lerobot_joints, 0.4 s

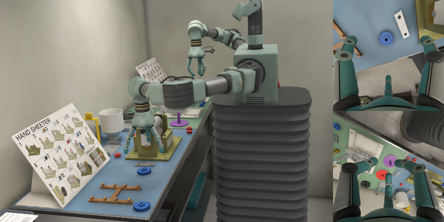R joints 117 73 -91 124 -118 133 99, 345 -357 270, -1 0 -100, 7 100 0, 40, tips 0 -36 147, 21 12 147, -21 13 146. L joints 96 61 -100 114 -121 102 -62, 439 326 115, 0 1 -100, 14 -99 -1, 142, tips 0 82 146, 71 -41 147, -70 -41 147. Torso joints 388. Base. Camera -42 1666 669, 26 -92 -28, -96 -26 -7
{"right_j1.pos": 116.9, "right_j2.pos": 72.5, "right_j3.pos": -91.3, "right_j4.pos": 123.9, "right_j5.pos": -118.3, "right_j6.pos": 133.4, "right_j7.pos": 99.0, "right_grip.pos": 28, "right_thumb_x.pos": 0.0, "right_thumb_y.pos": -35.8, "right_thumb_z.pos": 146.6, "right_index_x.pos": 21.1, "right_index_y.pos": 12.2, "right_index_z.pos": 146.5, "right_middle_x.pos": -21.2, "right_middle_y.pos": 12.5, "right_middle_z.pos": 146.3, "left_j1.pos": 96.5, "left_j2.pos": 61.5, "left_j3.pos": -100.4, "left_j4.pos": 113.5, "left_j5.pos": -121.2, "left_j6.pos": 102.1, "left_j7.pos": -61.9, "left_grip.pos": 100, "left_thumb_x.pos": 0.0, "left_thumb_y.pos": 81.9, "left_thumb_z.pos": 146.5, "left_index_x.pos": 70.9, "left_index_y.pos": -40.7, "left_index_z.pos": 146.9, "left_middle_x.pos": -70.3, "left_middle_y.pos": -40.8, "left_middle_z.pos": 147.0, "t1.pos": 387.6, "forward.pos": 0.0, "left.pos": 0.0, "turn_left.pos": 0.0}

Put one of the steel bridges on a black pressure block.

{"right_j1.pos": 116.9, "right_j2.pos": 72.5, "right_j3.pos": -91.3, "right_j4.pos": 123.9, "right_j5.pos": -118.3, "right_j6.pos": 133.4, "right_j7.pos": 99.0, "right_grip.pos": 28, "right_thumb_x.pos": 0.0, "right_thumb_y.pos": -35.5, "right_thumb_z.pos": 146.5, "right_index_x.pos": 21.0, "right_index_y.pos": 12.1, "right_index_z.pos": 146.6, "right_middle_x.pos": -21.1, "right_middle_y.pos": 12.4, "right_middle_z.pos": 146.4, "left_j1.pos": 89.9, "left_j2.pos": 60.7, "left_j3.pos": -103.8, "left_j4.pos": 111.9, "left_j5.pos": -122.9, "left_j6.pos": 92.1, "left_j7.pos": -79.9, "left_grip.pos": 100, "left_thumb_x.pos": 0.0, "left_thumb_y.pos": 82.3, "left_thumb_z.pos": 146.9, "left_index_x.pos": 70.5, "left_index_y.pos": -40.9, "left_index_z.pos": 147.3, "left_middle_x.pos": -69.9, "left_middle_y.pos": -40.6, "left_middle_z.pos": 147.3, "t1.pos": 387.6, "forward.pos": -0.1, "left.pos": -0.2, "turn_left.pos": 0.0}
